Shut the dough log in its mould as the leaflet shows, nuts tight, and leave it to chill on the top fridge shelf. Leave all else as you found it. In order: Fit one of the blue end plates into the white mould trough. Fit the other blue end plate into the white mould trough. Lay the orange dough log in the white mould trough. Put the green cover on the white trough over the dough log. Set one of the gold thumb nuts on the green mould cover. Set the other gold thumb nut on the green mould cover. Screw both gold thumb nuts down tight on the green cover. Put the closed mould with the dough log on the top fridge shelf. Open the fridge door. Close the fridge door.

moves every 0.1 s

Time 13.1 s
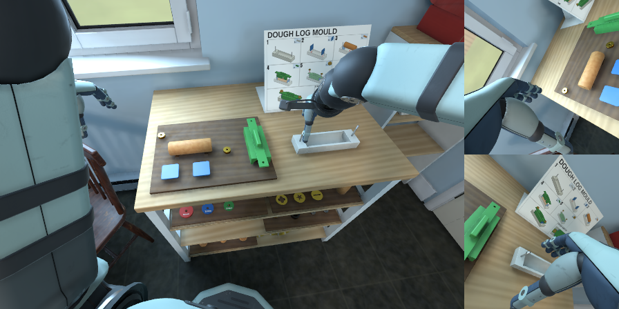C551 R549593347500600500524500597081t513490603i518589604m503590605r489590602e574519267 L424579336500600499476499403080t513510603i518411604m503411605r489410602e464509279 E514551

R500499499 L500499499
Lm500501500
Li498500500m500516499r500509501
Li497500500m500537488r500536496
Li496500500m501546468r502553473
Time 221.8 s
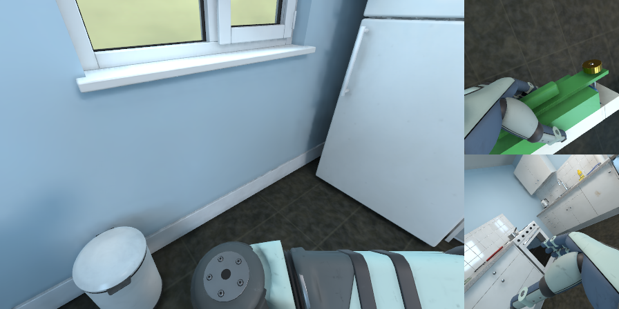C535 R634545218572498569569500428081t513490603i518589604m503589606r489590602e552524150 L565654192476543413462413468062t512496605i518418606m502423606r489424603e573565274 E586535

B504525521
B503518514
B502510508
hold
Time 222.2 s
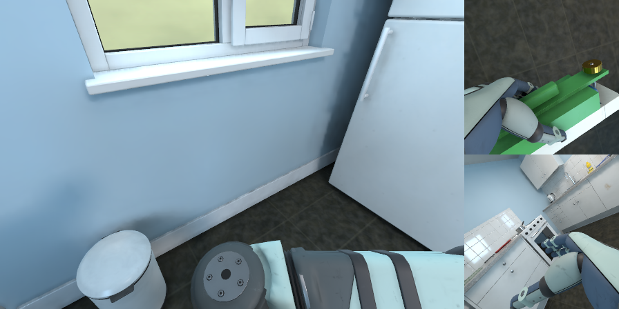C535 R634545218572498569569500428081t513490603i518589604m503589606r489590602e552524151 L565654192476543413462413467062t512496605i518418606m502423606r489424603e573565275 E586535

B503504502
B506509505
B511515508
B515521511
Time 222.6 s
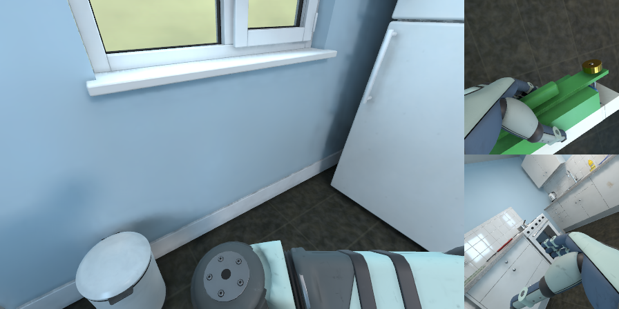C535 R635545218572498569569500428081t513490603i518589604m503589606r489590602e553525152 L565655192476543413462413467062t512496605i517418606m502423606r489424603e573566276 E586535

B518526513
B521531516
B525535519
B528540522
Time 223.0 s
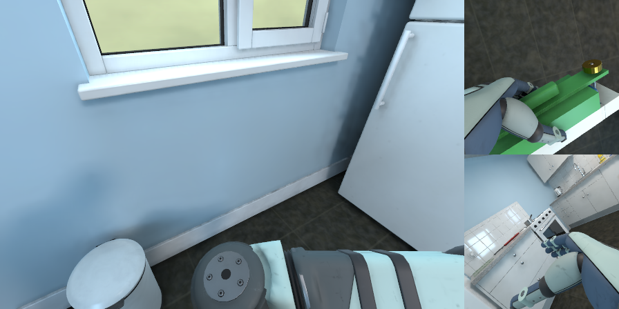C535 R634545218572498569570500428081t513490603i518589604m503589606r489590602e553525152 L565655192476543413462413467062t512496605i517418606m502423606r489424603e573566276 E586535

B531544523
B533548525
B535551527
B537554529
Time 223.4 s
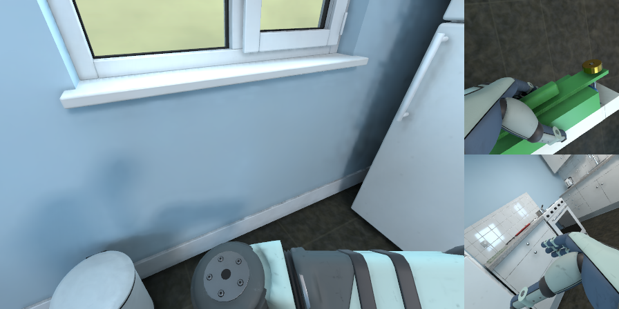C535 R634545218572498569570500428081t513490603i518589604m503589606r489590602e555525155 L565655192476543413462413467062t512496605i518418606m502423606r489424603e574565280 E586535

B539556530
B540558531
B541560532
B541560532
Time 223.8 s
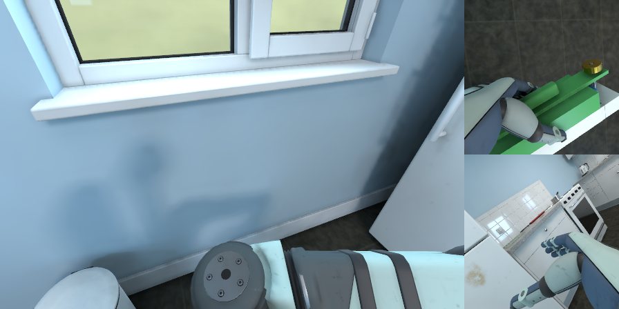C535 R634545218572498570570500428081t513490603i518589604m503589606r489590602e552525151 L565655192476543413462413467062t512496605i518418606m502423606r489424603e573565275 E586535

B541560532
B541561532
B541560531
B540559531
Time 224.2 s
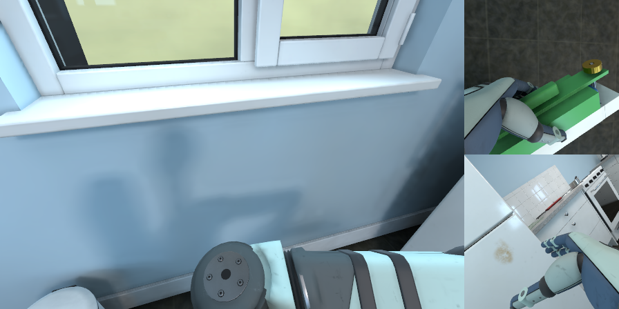C535 R634545218572498569570500428081t513490603i518589604m503589606r489590602e552525151 L565655192476543413462413467062t512496605i518418606m502423606r489424603e573565275 E586535

B539556530
B537554529
B535551527
B534549525
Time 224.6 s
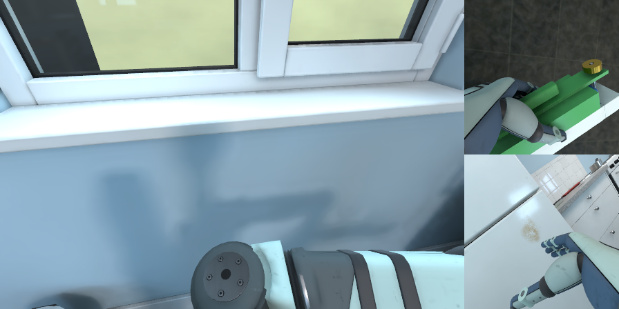C535 R634545218572498569569500428081t513490603i518589604m503589606r489590602e552524151 L565655192476543413462413467062t512496605i518418606m502423606r489424603e573565275 E586535

B531545524
B528540522
B525536519
B522531516
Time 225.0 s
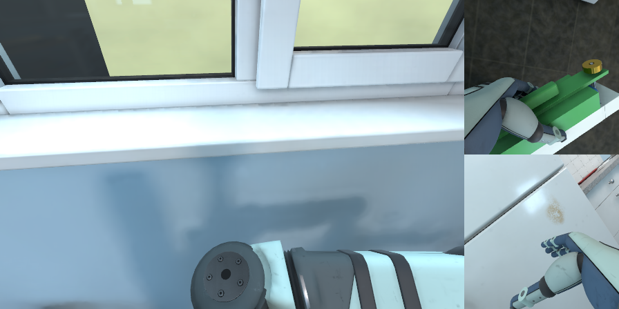C535 R634545218572498569569500428081t513490603i518589604m503589606r489590602e554524153 L565654192476543413462413467062t512496605i518418606m502423606r489424603e574565277 E586535

B519526514
B515521512
B511516509
B507510505
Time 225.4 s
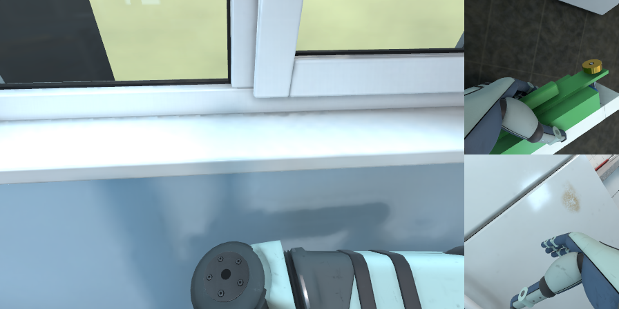C535 R634545218572498569570500428081t513490603i518589604m503589606r489590602e552524151 L565655192476543413462413467062t512496605i518418606m502423606r489424603e573565275 E586535

Lt501468495m501516498
hold
hold
hold
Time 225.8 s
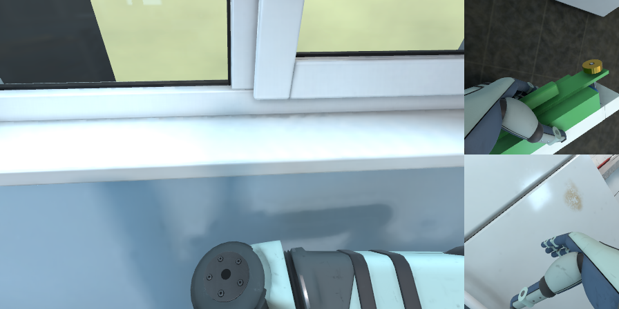C535 R634545218572498569570500428081t513490603i518589604m503589606r489590602e552525151 L565655192476543413462413467062t512496605i518418606m503423606r489424603e573565275 E586535

hold
hold
hold
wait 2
E489498
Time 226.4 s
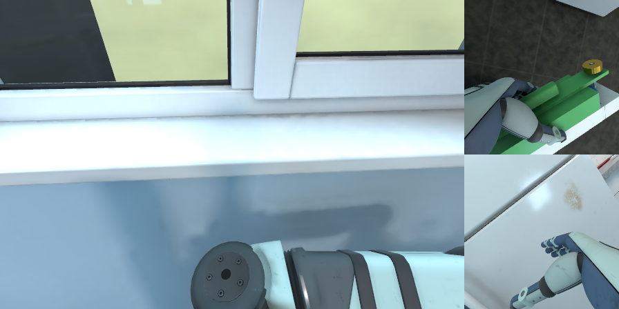C535 R634545218572498570570500428081t513490603i518589604m503589606r489590602e552525151 L565655192476543413462413467062t512496605i518418606m503423606r489424603e573565275 E586535

E468496
E438493
E406489
E378486
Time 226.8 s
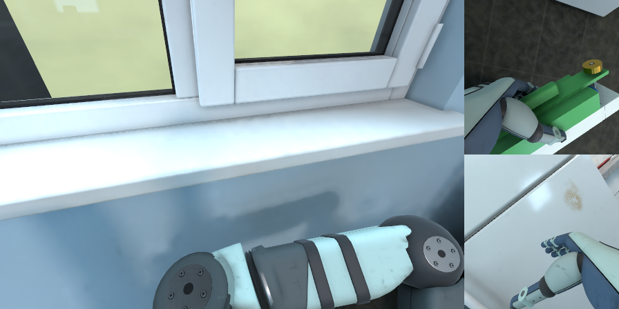C533 R632546255550498587587500450081t513490603i518589604m503589606r489590602e571525168 L572655211500543410473413458062t512496605i518418606m503423606r489424603e557566293 E570533

E357483
E344482
E340481
E346482
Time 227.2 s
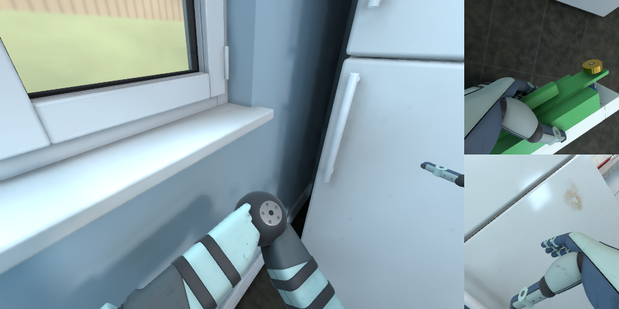C529 R586547329486498599599500514081t513490603i518589604m503589606r489590602e592527223 L566657258556543429504413450062t512496605i518418606m503423606r489424603e504568313 E532529

E359484
E381486
E411490
E445493
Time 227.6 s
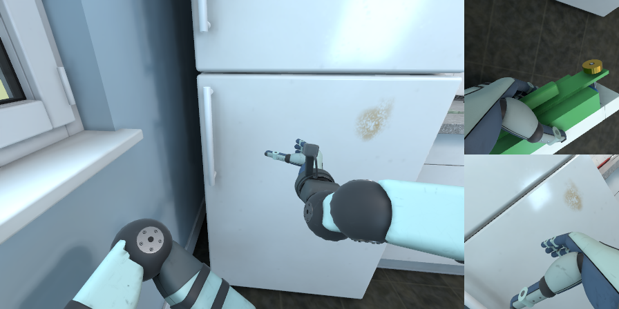C526 R531549356443498582582500557081t513490603i518589604m503589606r489590602e583528264 L545658283582543462526413457062t512496605i518418606m503423606r489424603e464569305 E506526

hold
hold
hold
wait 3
Lt502467495
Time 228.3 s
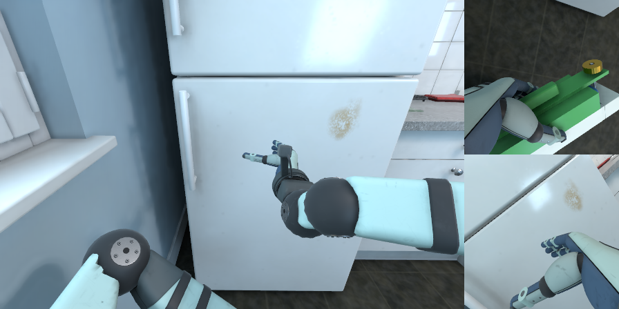C525 R519549359436498577577500564081t513490603i518589604m503589606r489590602e579529272 L539659287585543470530413460062t512496606i518418606m503423606r489424603e457570301 E500525

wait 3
B501501500
B508505500
B519512500
B527516500
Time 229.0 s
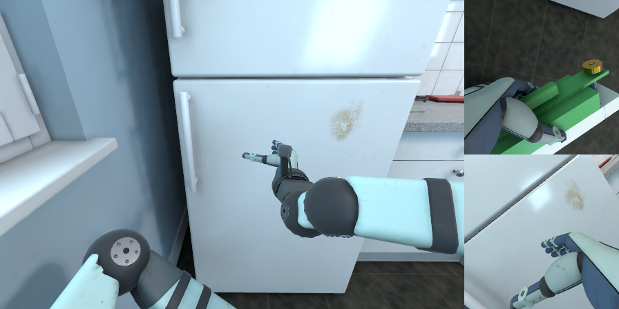C525 R518549359436498577577500564081t513490603i518589604m503589606r489590602e577529275 L539659288585544470530414460062t512496606i518418606m503423606r489424603e455570304 E500525

B526515501
B515509501
hold
hold
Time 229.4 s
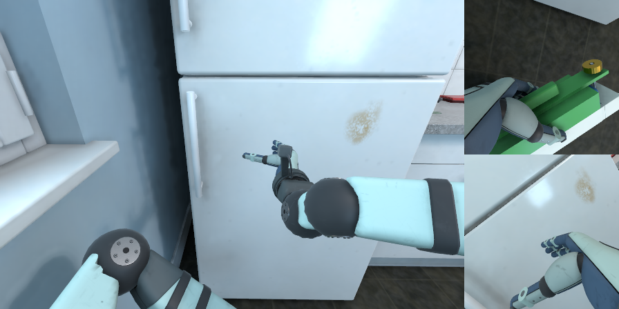C525 R519549358436498577577500564081t513490603i518589604m503589606r489590602e580528271 L540659287585543469530413460062t512496606i518418606m503423606r489424603e457569300 E500525

hold
hold
hold
hold
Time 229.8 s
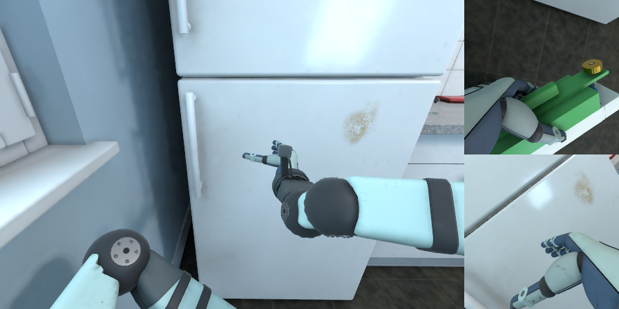C525 R519549359436498577577500564081t513490603i518589604m503589606r489590602e579529272 L539659287585543470530413460062t512496606i518418606m503423606r489424603e457570301 E500525

hold
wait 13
Lt503467495
hold
hold
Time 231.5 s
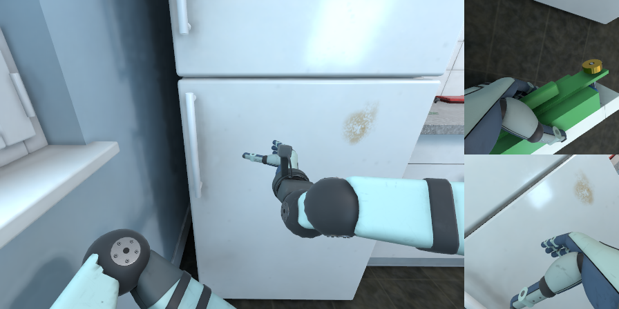C525 R519549359436498577577500564081t513490603i518589604m503589606r489590602e579529272 L539659287585543470530413460062t512496606i518418606m503423606r489424603e457570301 E500525

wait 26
Lt501467495m501516498
hold
hold
hold
hold
hold
hold
hold
hold
hold
hold
hold
hold
hold
hold
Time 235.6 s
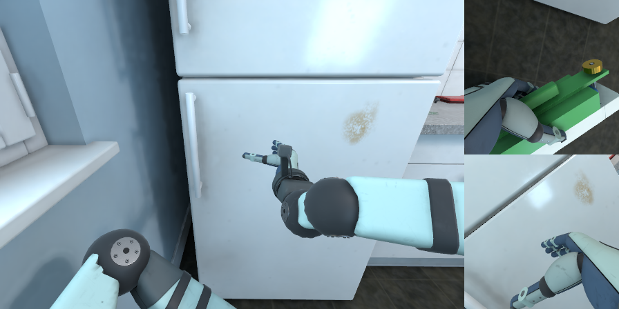C525 R519549359436498577577500564081t513490603i518589604m503589606r489590602e579529272 L539659287585543470530413460062t512496606i518418606m503423606r489424603e457570301 E500525

R490502504t500505501i500496501r500499500 L497504500500504500500
R479505511500499500500t500508501i500493501m500496500r500495500 L495512501500508500500
R467508519t500511501i500490501m500493500r500492500 L493521502500512500500
R460509523501499500500t500511500i500490500m500490500r500490500 L492525503500516500500
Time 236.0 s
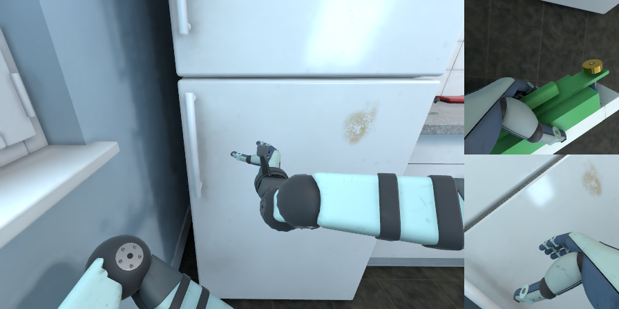C525 R509552365435498576576500565069t513500605i518580606m503584606r489584602e572530277 L537666288580544458524414456062t512496606i518418606m503423606r489423603e456573302 E500525

R456510524501498501500t500505500i500490500m500489500r500490500 L491528502500518500500
R455510525501498501500t500504500i500496500m500490500r500495500 L491529502500518500500
R456510525501498500500t500503500i500497500m500496500r500495500 L492529502499518500500
R458510524501498500500i500499500m500501500r500495500 L492528502500517500500
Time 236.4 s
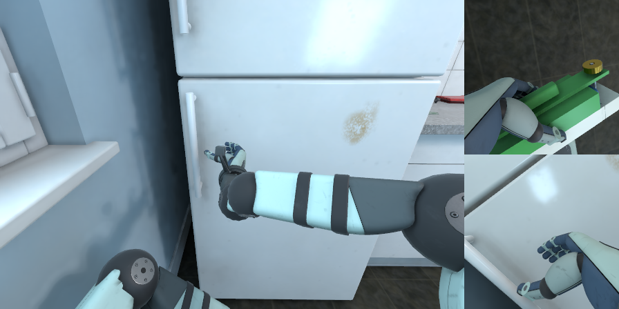C525 R490556376433497574574500567055t513506605i518573605m503574606r489575602e554535285 L534679288566543438511413452062t512496605i518418606m503423606r489423603e458582303 E500525

R462507524t500509500i500495500m500499500r500496500 L492528502500517500500
R467503525t500501500i500499500r500499500 L492528501500518500500
R471499526t500505500i500497500r500499500 L489526502500518500500t503467495
R475498525t500497500i500502500m500498500 L486524502500518500500
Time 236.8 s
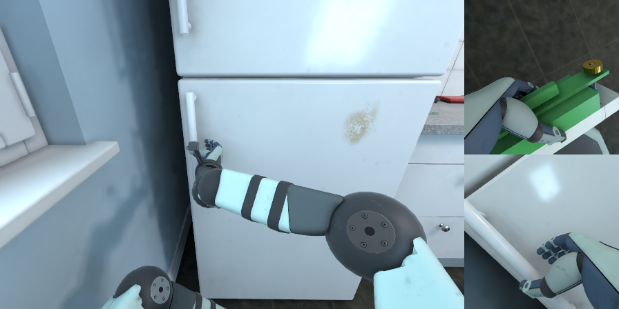C525 R476558388432496574574500568048t513510605i518570605m503573606r489572602e538544290 L529692288547543423498413450062t512496606i518418606m503423606r489423603e463591301 E500525

R479497521 L480520503500517501500
R484497517501500500500 L474516503500517501500
R490498510 L467511503501518500500
R494498505 L461508503501518500500
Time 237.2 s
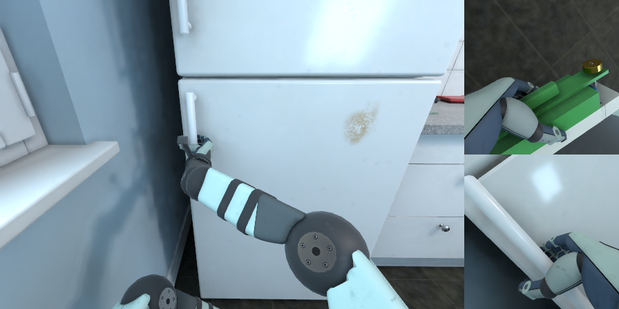C525 R469557395432496574574500568052t513507605i518572605m503572606r489572602e528552291 L516699289526543414484414452062t512496606i518418606m503423606r489424603e465596300 E500525

L456504503500517501500
L453502504500517501500
L452501504500518501500
L452501503500518501500
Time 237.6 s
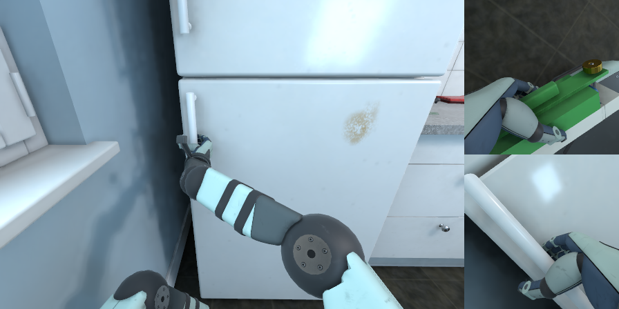C525 R469557395432496574574499568052t513507605i518572605m503572606r489572602e527553291 L498701290505543410474414457062t512496606i518418606m503423606r489424603e462594301 E500525

L452501503500518501500
L451501503500518501500
L452501503500518501500
L454501502500517501500
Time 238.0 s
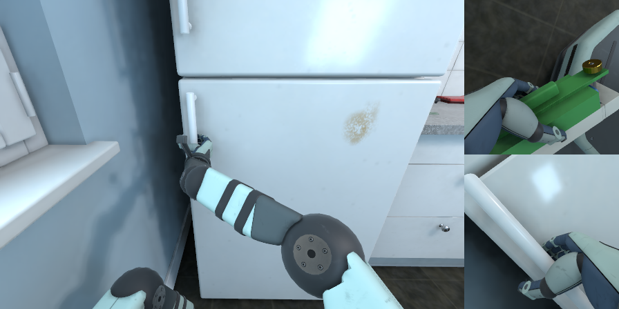C525 R469557395432496574574499568052t513507605i518572605m503572606r489572602e527553291 L476703291481543412464414465062t512496606i518418606m503423606r489424603e460593302 E500525

L463501502500514501500
L473500501500510500500
L486499501500506500500
L495498500500502501500
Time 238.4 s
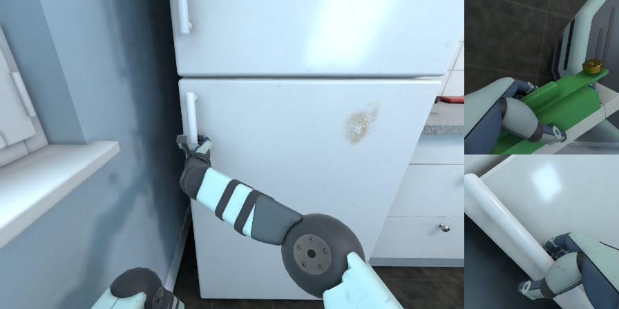C525 R469557395432496574574499568052t513507605i518572605m503572606r489572602e527553291 L464704292468544416458414471062t512496606i518418606m503423606r489424603e459593302 E500525

hold
hold
hold
hold
R502499499 L501497500
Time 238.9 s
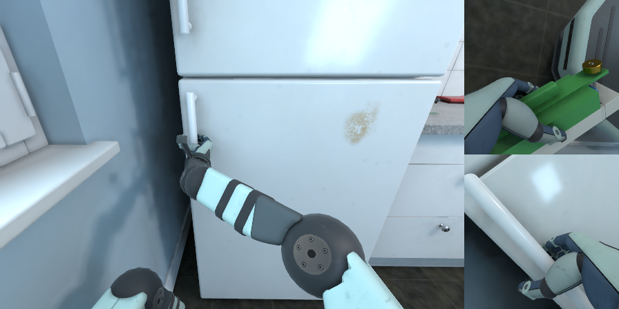C525 R469557395432496574574499568052t513507605i518572605m503572606r489572602e527553291 L464704292468543416459414471062t512496606i518418606m503423606r489424603e459593302 E500525

R503499499 L502497500
hold
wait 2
Rt500503500i500497500m500497500r500497500
Rt500504500i500495500m500495500r500495500
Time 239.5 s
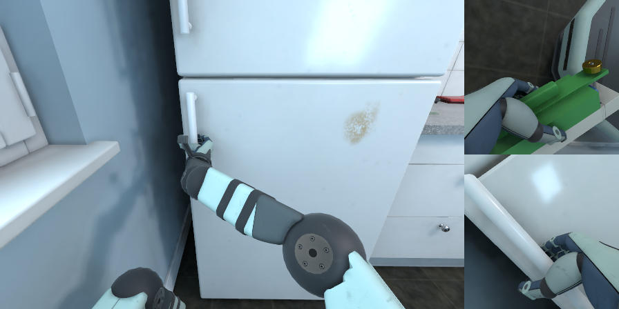C525 R470557395432496574574499568051t513508605i518571605m503571606r489571602e527553291 L464704292468543416459414471062t512496606i518418606m503423606r489424603e459593302 E500525

Rt500505500m500495500r500495500
Rt500504500i500495500m500494500r500495500
Rt500504500i500495500m500494500r500495500
Rt500504500i500495500m500494500r500495500
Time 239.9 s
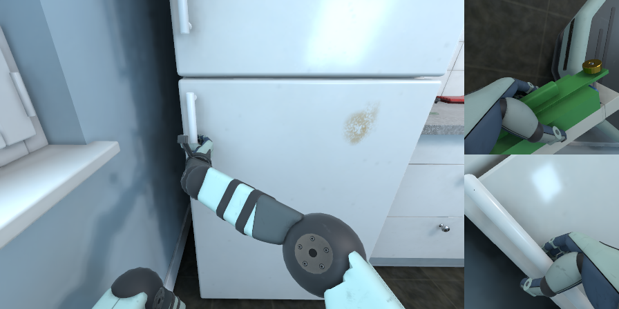C525 R470557395432496574574499568040t513512605i518566605m503565606r489565602e527553291 L464704292468543416459414471062t512496606i518418606m503423606r489424603e459593302 E500525

Rt500504500i500495500m500494500r500495500
Rt500504500i500494500m500494500r500495500
Rt500504500i500494500m500494500r500495500
Rt500505500i500494500m500494500r500495500
